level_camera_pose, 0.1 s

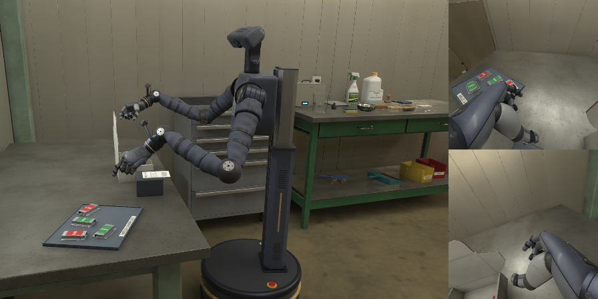R -506 407 1986, -9 57 -81, -99 0 11, 36, tips 15 12 125, 15 82 125, 6 44 75, -10 40 66, -21 39 60. L -385 514 1443, -43 84 34, 62 0 79, 58, tips 15 3 124, 15 -97 125, 6 -43 74, -10 -40 66, -21 -40 59. Base. Camera 632, 1 27 96, 100 -3 0
R374602746491557419401500511036t500500500i500500500m500500500r500500500l500500500 L404629611457584534562500579058t500500500i500500500m500500500r500500500l500500500 B500500500

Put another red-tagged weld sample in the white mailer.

Rt500499500l500500499 L398633598454584530555500584058
